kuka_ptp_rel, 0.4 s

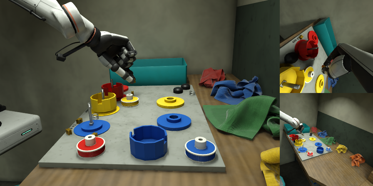R joints -19 -1 122 58 46 -157, 542 308 905, 57 19 -80, -22 97 8, 0, tips 21 53 176, 23 80 178, 10 63 93, -14 60 82, -31 59 75. Torso joints 355. Base. Camera 898 -397 1095, -40 87 -30, 92 40 -5

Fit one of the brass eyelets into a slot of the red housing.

PTP_REL {A1 1.77, A2 -11.64, A3 13.47, A4 4.83, A5 2.95, A6 -10.79}
